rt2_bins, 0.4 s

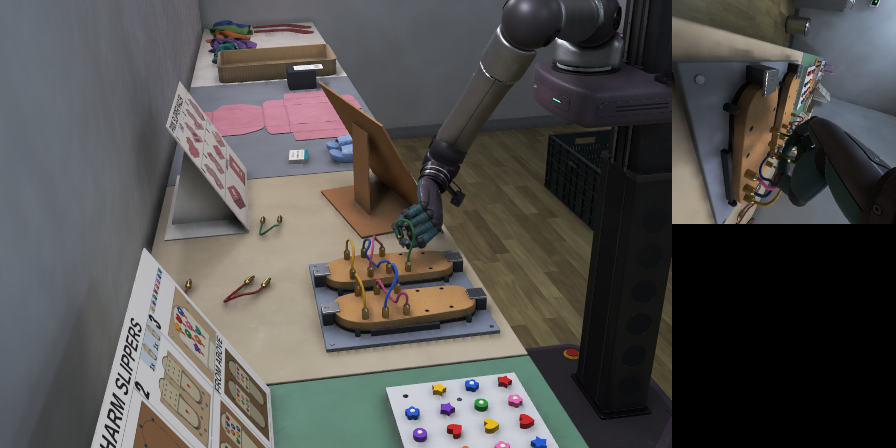R 516 218 76, 84 18 -51, -27 96 -11, 0, tips 18 35 105, 19 55 107, 6 44 63, -10 41 57, -22 41 52. Base. Camera 758 1440 689, -9 -90 -42, -99 12 -4

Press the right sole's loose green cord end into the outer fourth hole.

0 132 116 110 134 177 97 255 128 128 128 128 127 128 128 128 128 128 129 127 128 129 127 128 128 128
